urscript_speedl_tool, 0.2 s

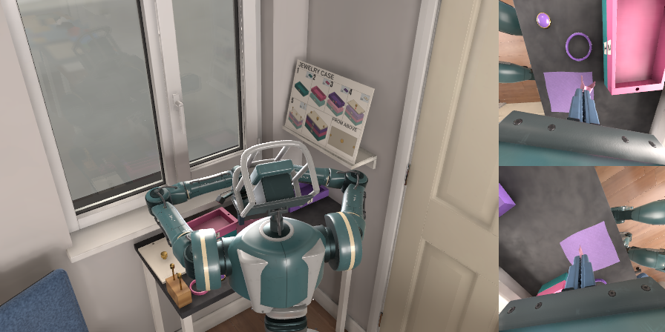R 65 1097 1426, -1 100 0, 31 0 -95, 2. L -58 1099 1392, -1 100 0, -29 0 96, 2. Base. Camera 1240, -1 52 85, 100 2 0

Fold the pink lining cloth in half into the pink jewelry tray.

speedl(in_tool([0.000, 0.000, 0.000, 0.00, 0.00, 0.00]), a=5) # right
rq_move(255) # right
speedl(in_tool([0.000, 0.000, 0.000, 0.00, 0.00, 0.00]), a=5) # left
rq_move(255) # left
set_base([0.024, -0.013, 0.42])
